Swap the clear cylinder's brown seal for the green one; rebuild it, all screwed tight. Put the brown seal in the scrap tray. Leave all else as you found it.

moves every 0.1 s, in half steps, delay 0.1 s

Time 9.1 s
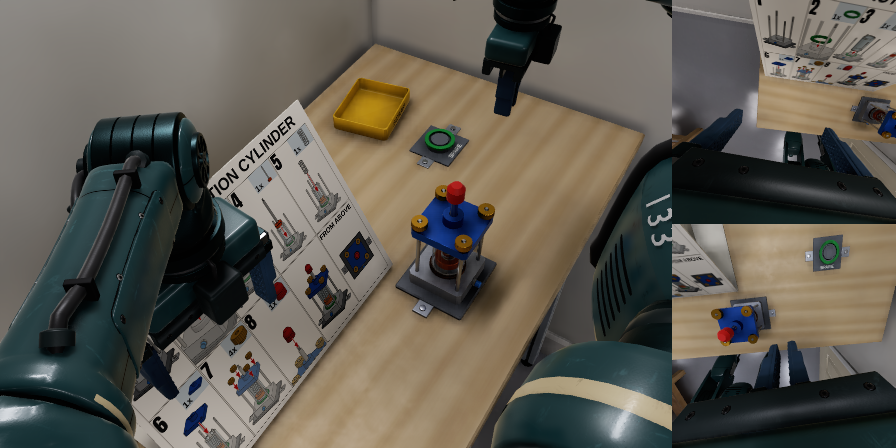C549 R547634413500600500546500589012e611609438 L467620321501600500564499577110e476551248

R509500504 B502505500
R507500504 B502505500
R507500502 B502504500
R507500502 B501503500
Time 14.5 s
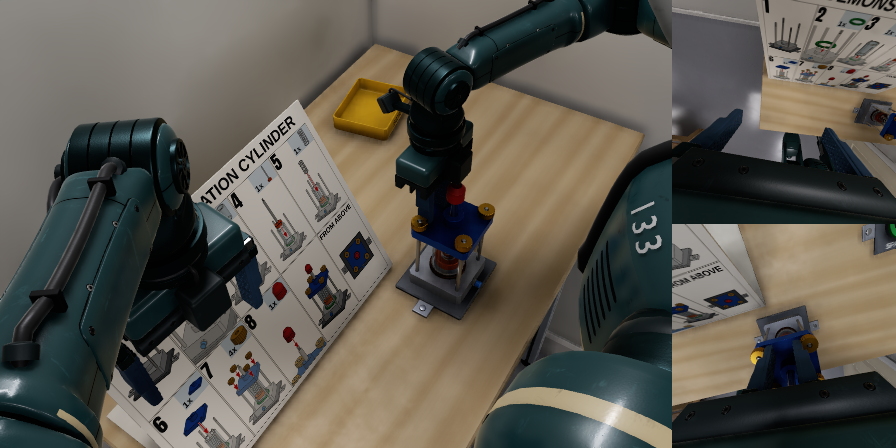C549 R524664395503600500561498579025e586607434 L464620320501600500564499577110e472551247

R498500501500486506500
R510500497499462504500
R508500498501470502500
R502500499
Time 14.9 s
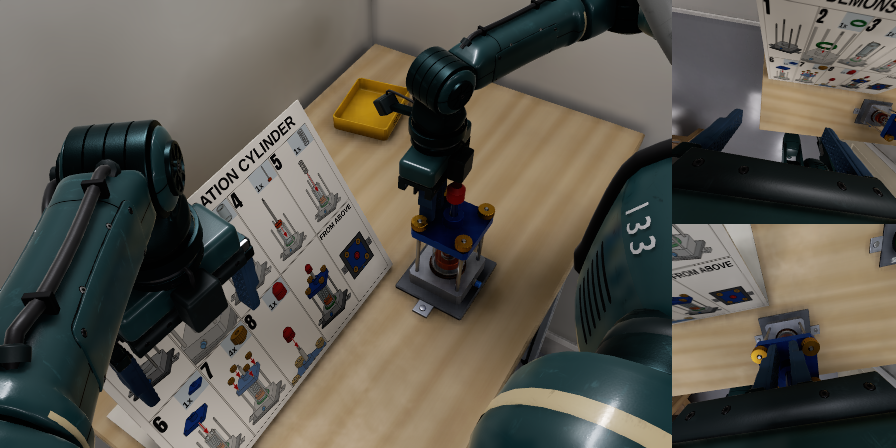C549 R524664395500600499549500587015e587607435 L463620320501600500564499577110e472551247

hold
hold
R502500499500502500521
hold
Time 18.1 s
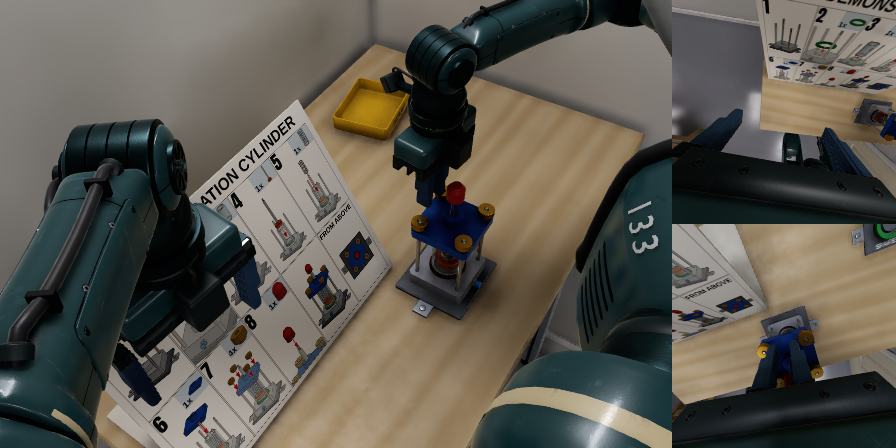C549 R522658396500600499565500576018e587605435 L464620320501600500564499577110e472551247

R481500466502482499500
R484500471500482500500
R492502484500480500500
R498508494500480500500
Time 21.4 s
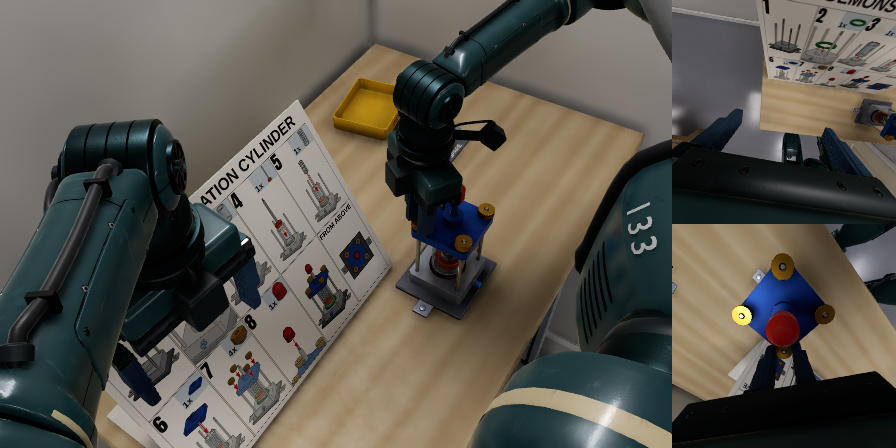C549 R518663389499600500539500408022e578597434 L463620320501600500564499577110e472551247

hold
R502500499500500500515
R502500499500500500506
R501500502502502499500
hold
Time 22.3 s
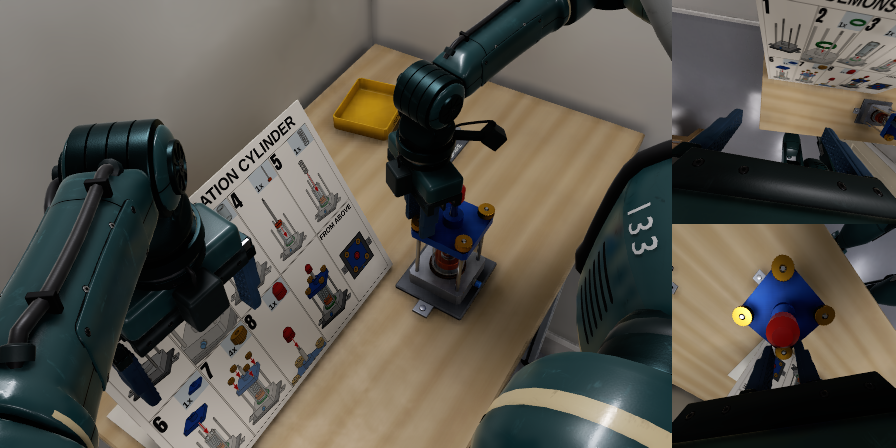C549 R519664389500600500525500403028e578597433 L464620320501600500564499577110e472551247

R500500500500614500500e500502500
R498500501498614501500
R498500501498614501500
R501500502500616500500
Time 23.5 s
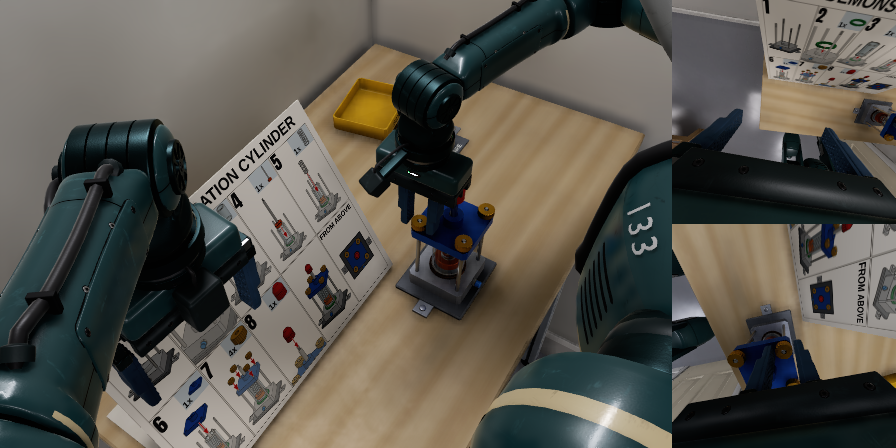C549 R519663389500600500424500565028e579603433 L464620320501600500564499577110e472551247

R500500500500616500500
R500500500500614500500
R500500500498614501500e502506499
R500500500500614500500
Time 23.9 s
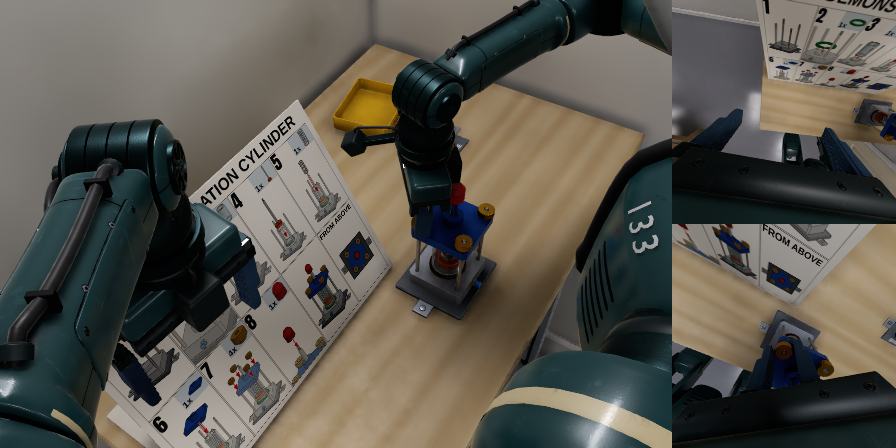C549 R519663389500600500501500600028e580606433 L464620320501600500564499577110e472551247

R500500500500614500500
R500500500498616501500
R500500500498616501500
R500500500500614500500
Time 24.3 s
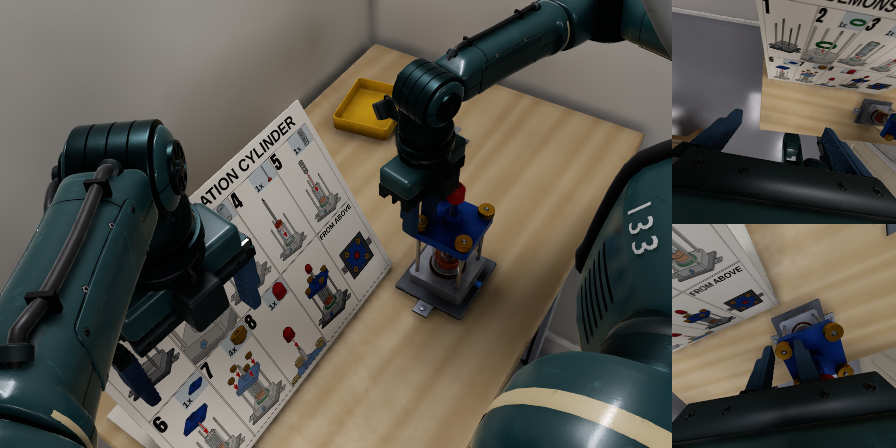C549 R519663389500600499585500553028e580610432 L464620320501600500564499577110e472551247

R500500500500614500500e501510498
R500502500500616500500
R500500500500616500500
R500500500500606500500
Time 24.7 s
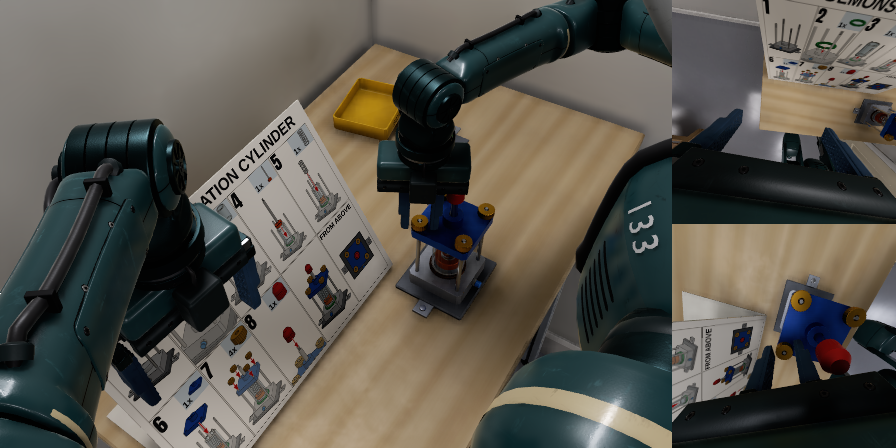C549 R519663389500600500598500479028e580612432 L464620320501600500564499577110e472551247

R500500500500566500500
hold
hold
hold
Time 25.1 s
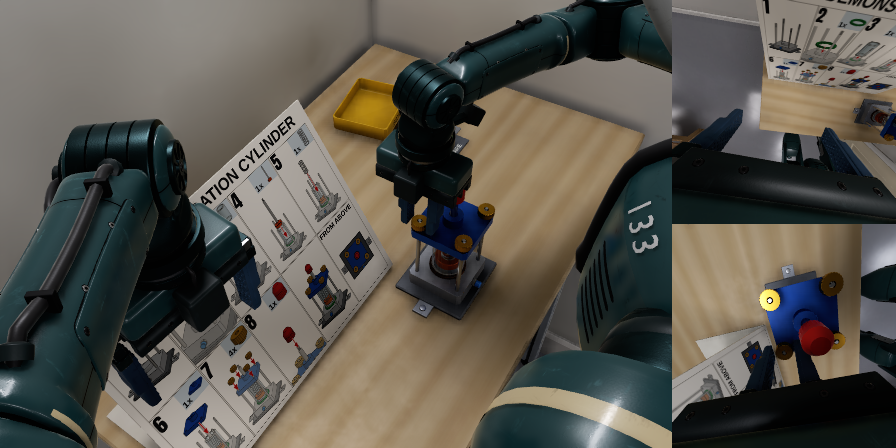C549 R519664389500600500582500443028e581614431 L464620320501600500564499577110e472551247

R500500500500452500472e499486504
R500500500500402500500
R500500500500386500500
R500500500500386500500
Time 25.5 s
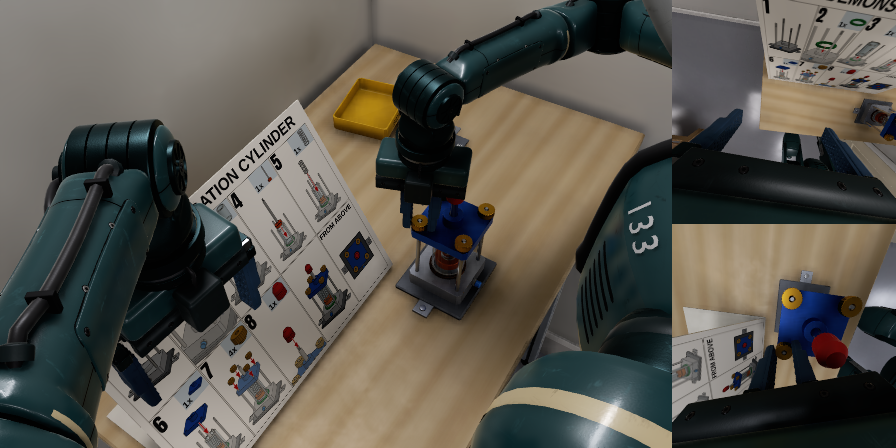C549 R519664389500600500599500487022e580612431 L464620320501600500564499577110e472551247

R500500500500386500500e499482504
R500498500500384500500
R500498500500384500500
R500498500500386500500
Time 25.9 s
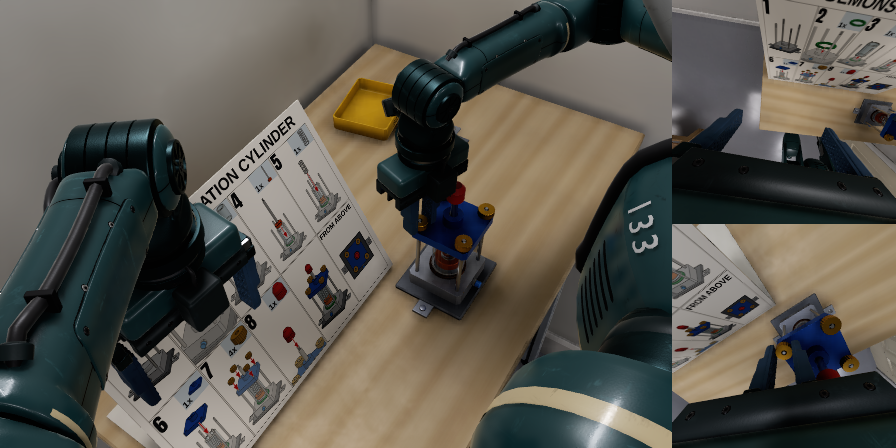C549 R519663389500600499566500576022e580608432 L463620320501600500564499577110e472551247

R500498500500386500500e497482503
R500498500500384500500
R500498500501384502500
R501498502502386501500
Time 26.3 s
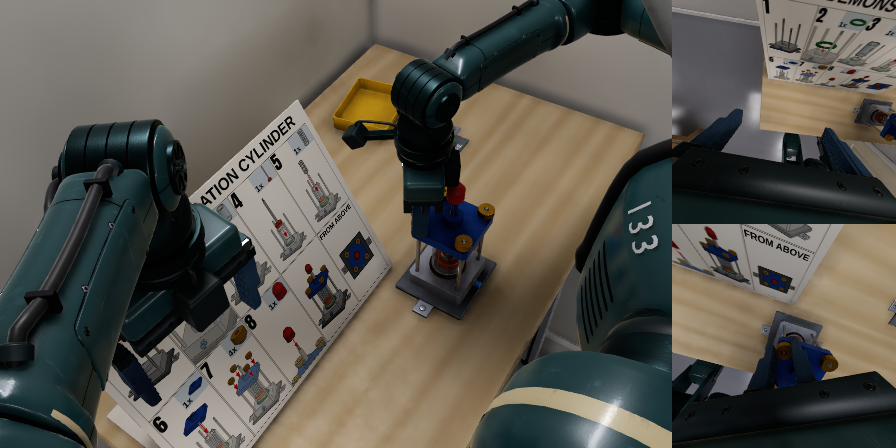C549 R519663389500600499494501600022e579606433 L464620320501600500564499577110e472551247

R501498502502386499500e497480503
R501498502502384499500
R501498502502384499500
R501498502502384499500
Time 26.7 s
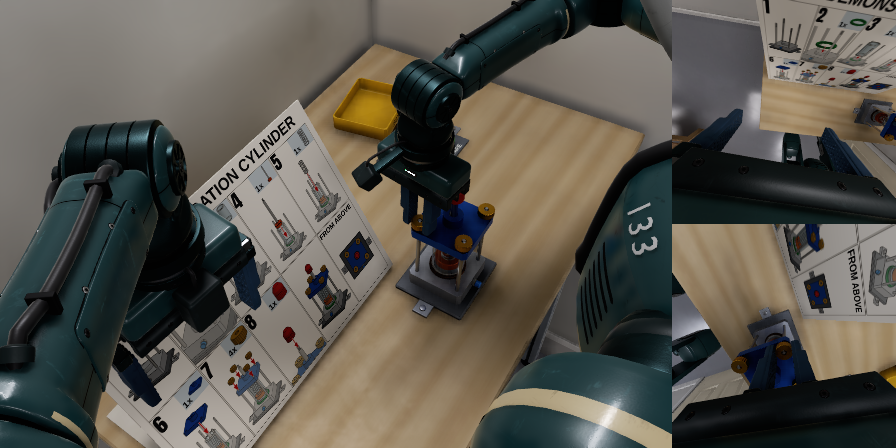C549 R519663389501600499419501559022e579603433 L464620320501600500564499577110e472551247

R501498502502386501500
R501498502502386501500e498486501
R501498502502384501500
R501498502502384501500
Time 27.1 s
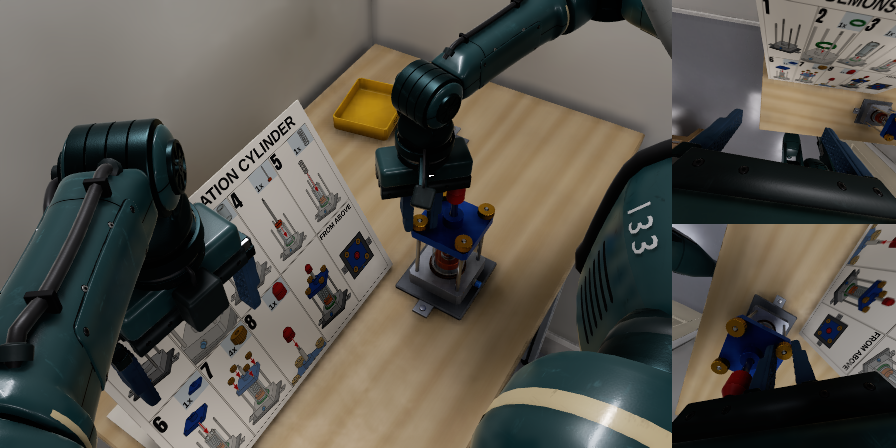C549 R519663389501600500403501476022e579601433 L463620320501600500564499577110e472551247

R499498502500386500500
R499500502500386500500e498486501
R499500502502384501500
R498500501502384501500
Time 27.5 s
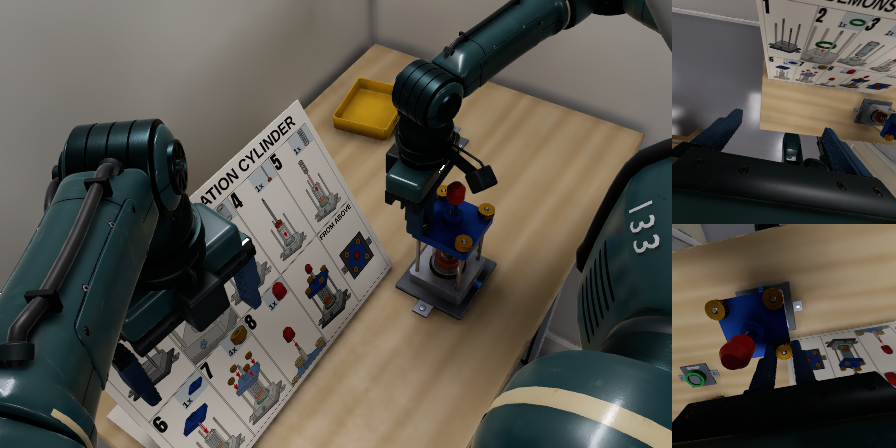C549 R519663389500600500457500410022e578599433 L464620320501600500564499577110e472550247

R498498501501386502500
R498498501500394500500
R498498501500434500500
R498500501501476502500e501488502
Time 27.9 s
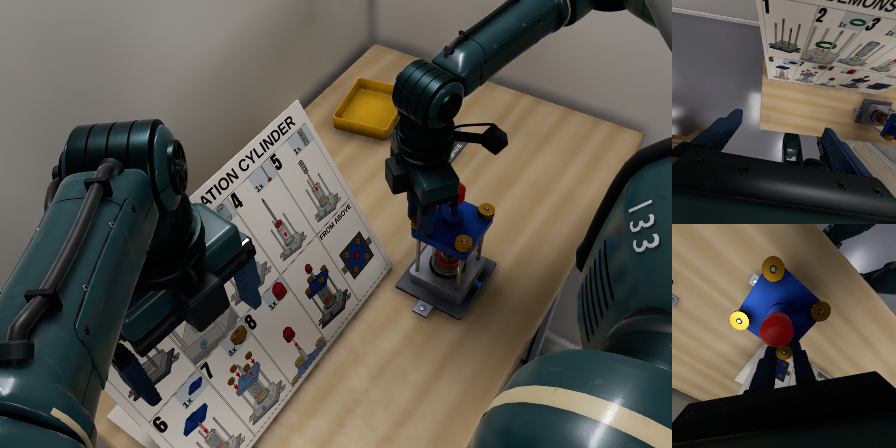C549 R519663389500600500535500406022e578597433 L464620320501600500564499577110e472550247

hold
hold
R498500501500550500514
R498500501500600500506
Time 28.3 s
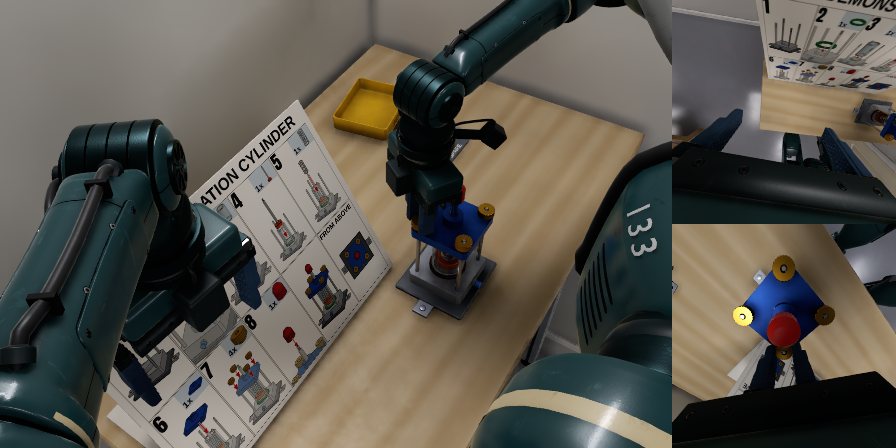C549 R519663389500600500535500406022e578596434 L464620320501600500564499577110e472551247

R500500500500614500500
R502500499500614500500
R500500500500616500500
R502500501500616500500
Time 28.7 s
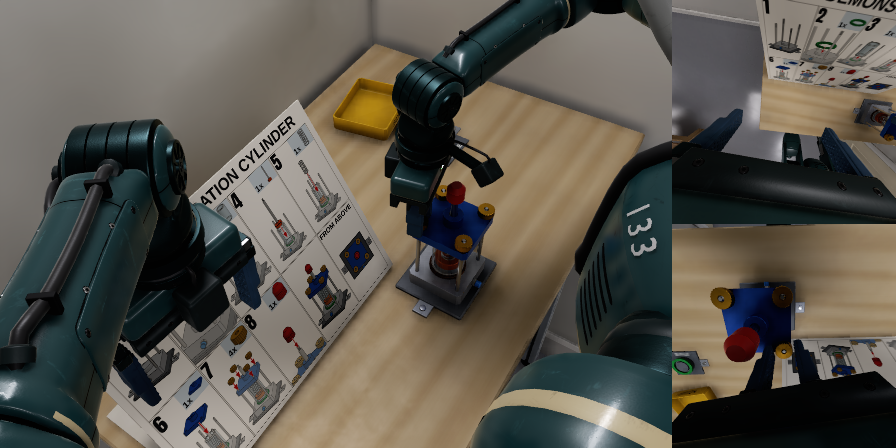C549 R518663389500600500451500413028e578598433 L464620320501600500564499577110e472551247

R500500500500614500500e502506499
R500500500500614500500
R500502500500616500500
R500502500500616500500e500506500
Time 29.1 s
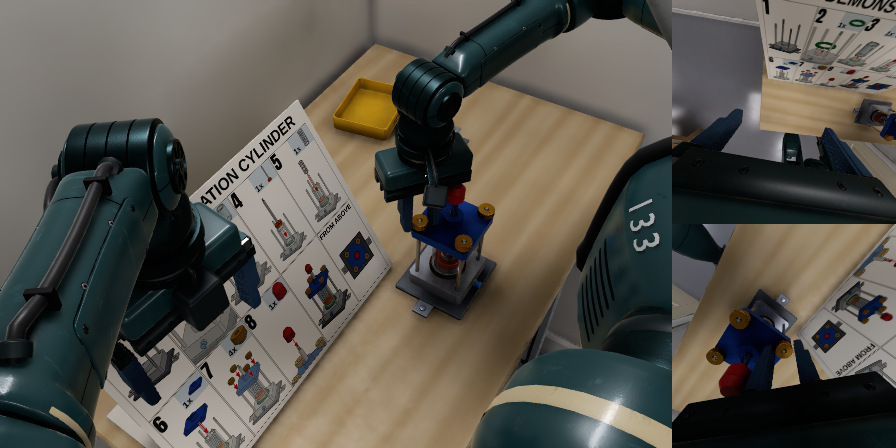C549 R519663389500600500400500493028e579601433 L464620320501600500564499577110e472550247

R500500500500614500500
R500498500498614501500
R500498500498616501500
R500500500500614500500
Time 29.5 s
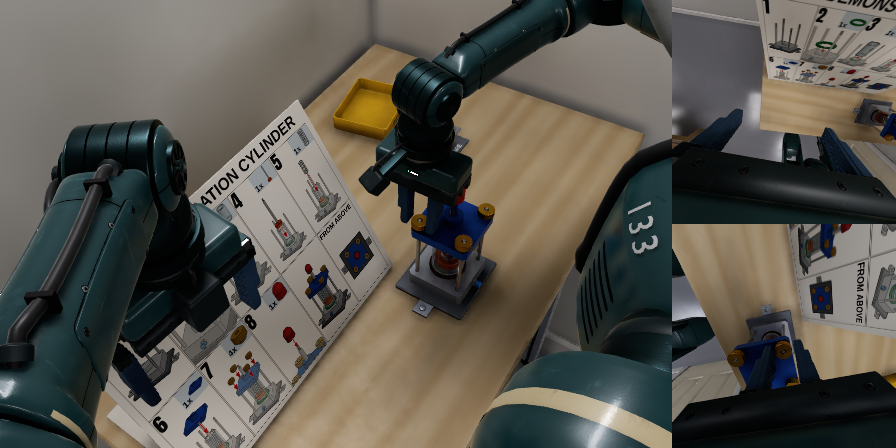C549 R519663389500600500432500573028e579603433 L464620320501600500564499577110e472551247

R500502500500614500500
R499500498500616500500e502508499
R502500499500616500500
R500500500500614500500
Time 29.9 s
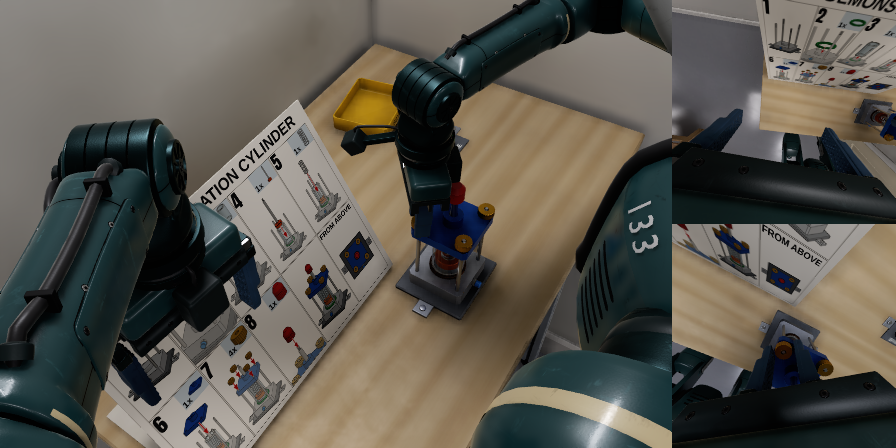C549 R519663389500600500502500600028e579605433 L464620320501600500564499577110e472551247

R500500500498614501500
R500500500498614501500e504512499
R501502502500614500500
R500500500500616500500
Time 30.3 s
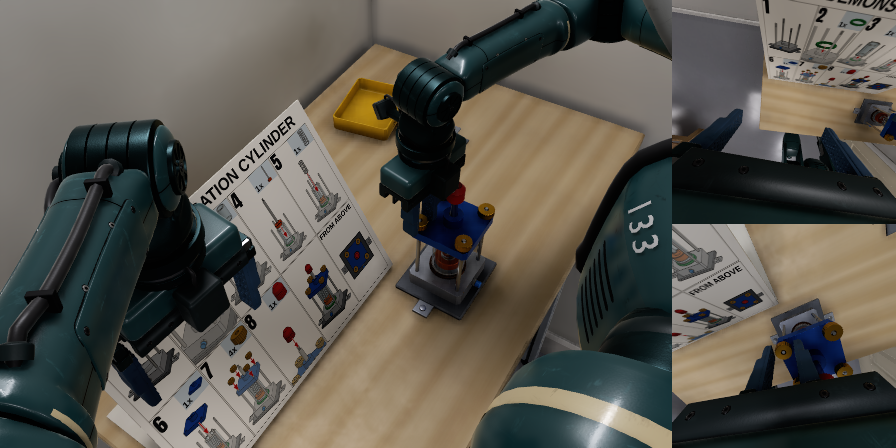C549 R519663389500600500584500554028e580609432 L464620320501600500564499577110e472551247

R500500500498616501500e501510498
R500500500500614500500
R500500500500614500500
R500500500500608500500
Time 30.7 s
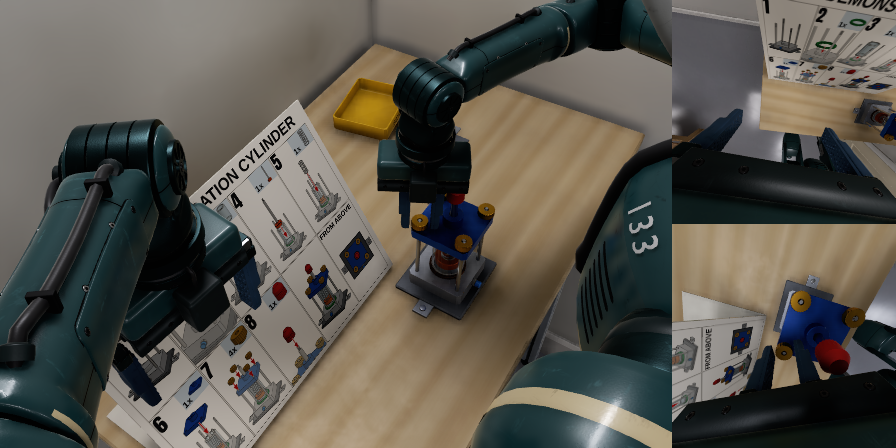C549 R519663389500600500598500480028e580611432 L464620320501600500564499577110e472551247

R500500500500566500500
R500500500501522502500
hold
R500500500500500500500
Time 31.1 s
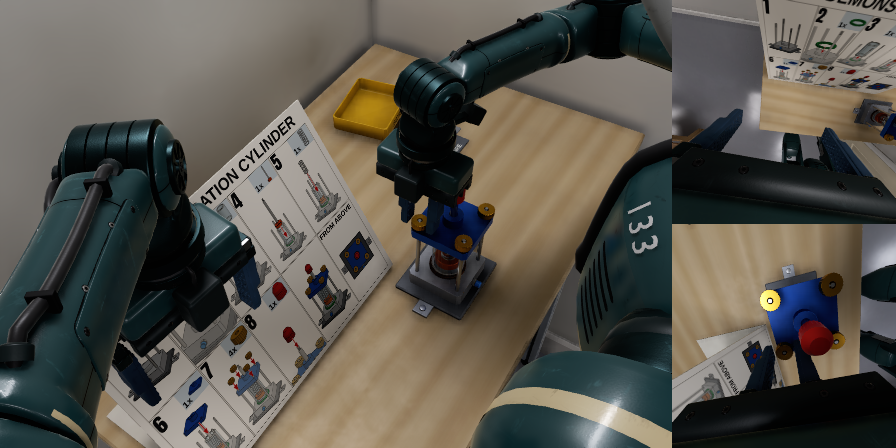C549 R519663389499600500582501443028e581614431 L464620320501600500564499577110e472551247

R500500500499492498472
R500500500500450500500
R500500500500406500500e497478505
R500500500500388500500
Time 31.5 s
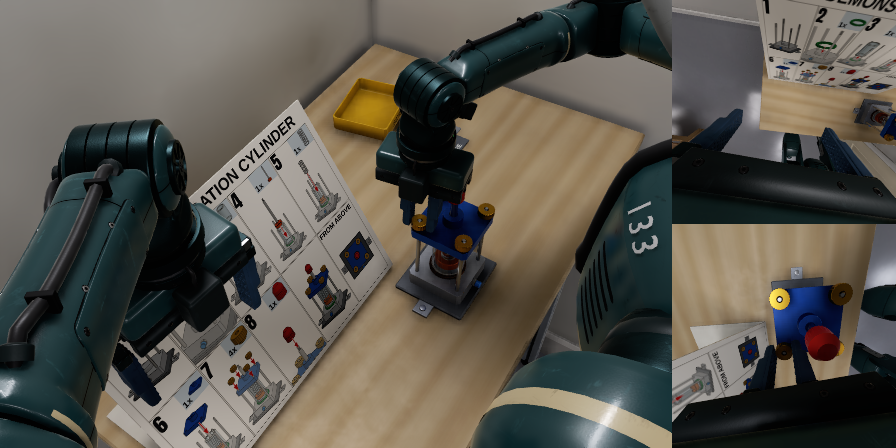C549 R519663389500600500597500476022e581612432 L464620320501600500564499577110e472551247

R500500500500386500500
R500500500502386499500
R500500500502386499500
R502500499500384500500e497482503
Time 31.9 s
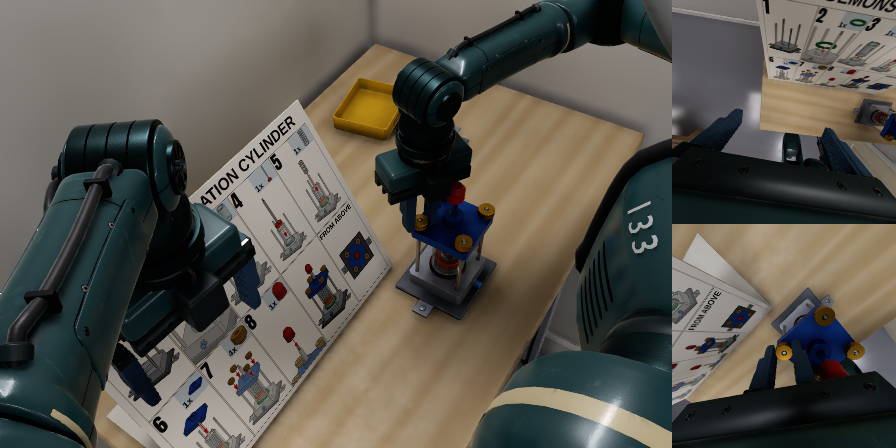C549 R518663389500600500581500559022e580609432 L464620320501600500564499577110e472551247

R502500499500384500500
R502500499502386499500
R502500499502386499500
R502500501502384499500e496484501
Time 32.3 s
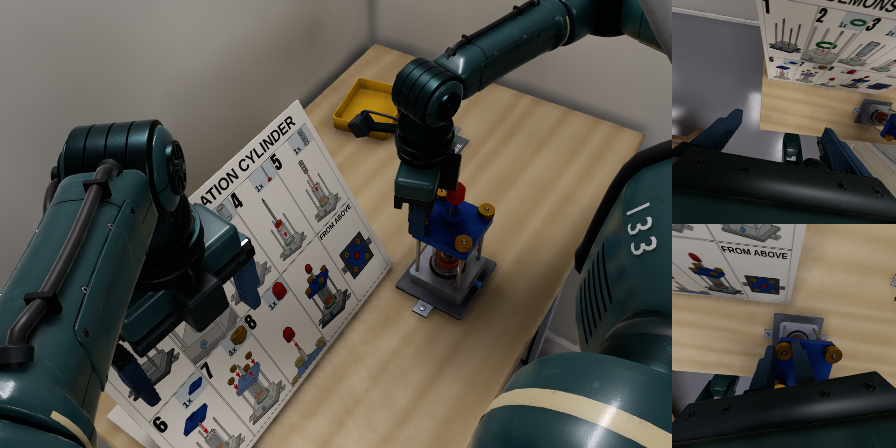C549 R518663389500600499506501600022e580606433 L464620320501600500564499577110e472551247

R502500501502384499500
R502500501502386499500
R503500503502386499500
R503500503502384501500e498486501
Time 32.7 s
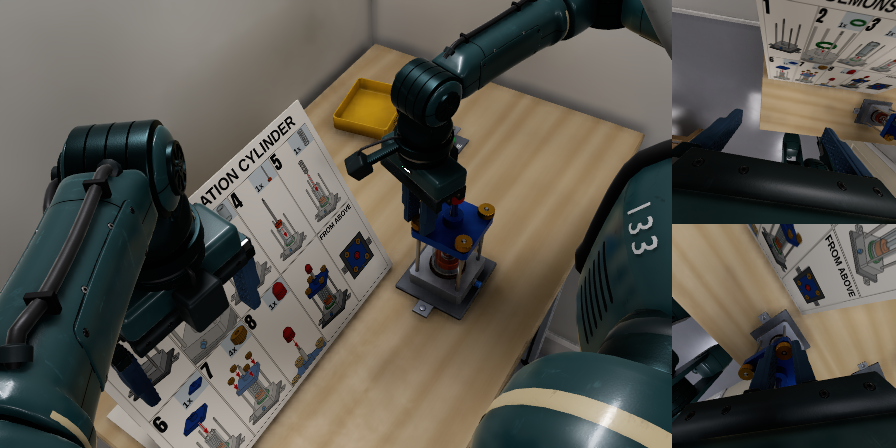C549 R518663389500600499435501576022e579604433 L463620320501600500564499577110e472551247

R503500503502384501500
R501500504502386501500
R501500504502386501500
R501500504502384501500e499482502
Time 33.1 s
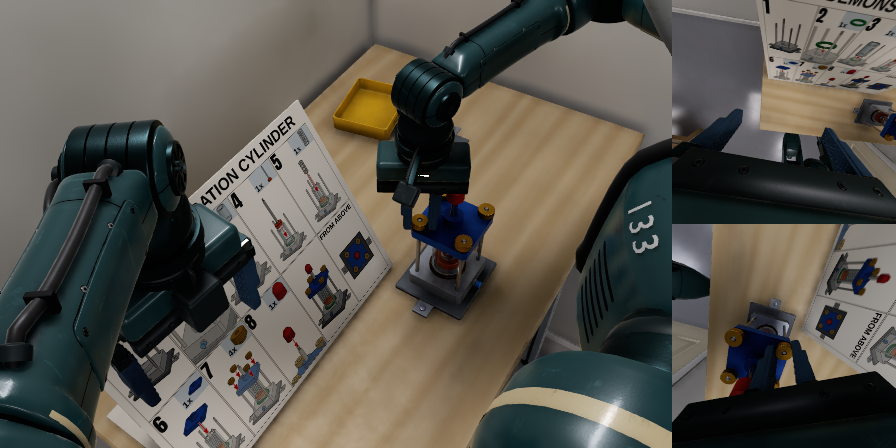C549 R519663389501600499400501498022e579602433 L464620320501600500564499577110e472550247

R499500504502384501500
R499500504502386501500
R499500504502386501500
R499500502502386501500
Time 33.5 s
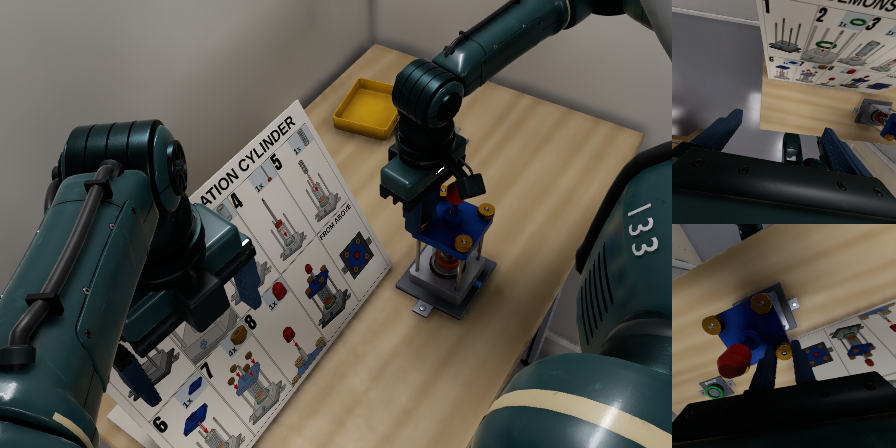C549 R519663389501600500438500421022e578599433 L464620320501600500564499577110e472551247

R499500502501386502500e500490500
R499500502501384502500
R499500502501392502500
R498500501501434502500
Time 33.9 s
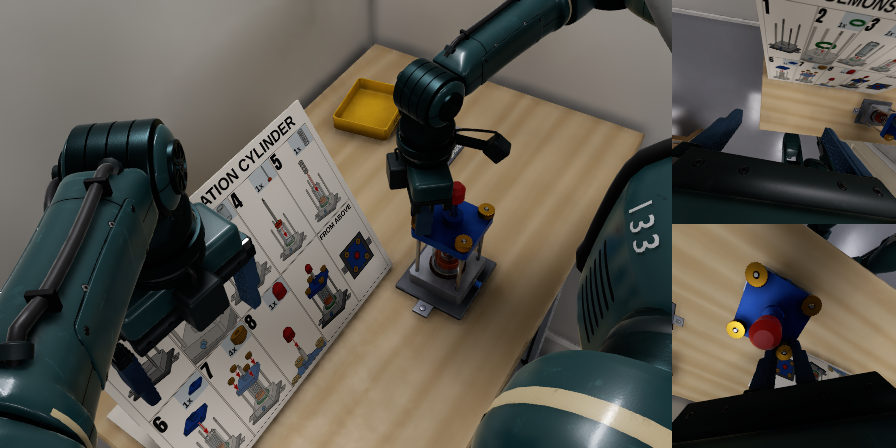C549 R519663389500600500521500402022e578597434 L464620320501600500564499577110e472550247

R498500501501478502500
hold
hold
R498500501500548500514
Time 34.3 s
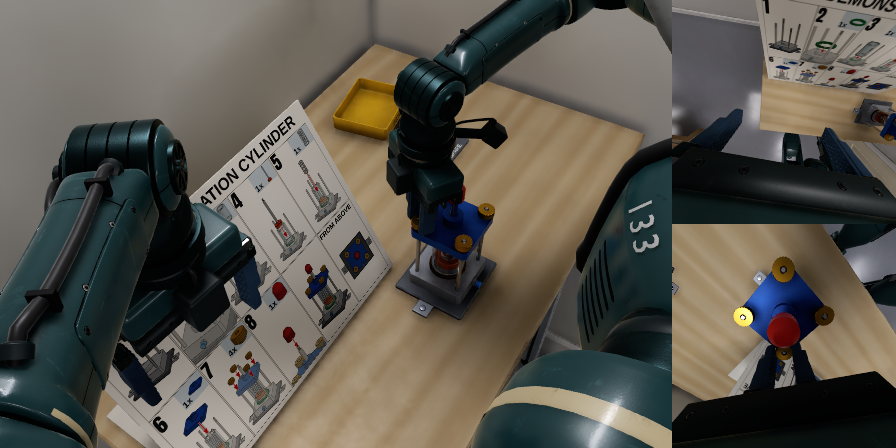C549 R519663389500600500539500408022e579597434 L464620320501600500564499577110e472551247

R498500501500598500506e498502499
R498500501500614500500
R500500500500614500500
R502500499500614500500
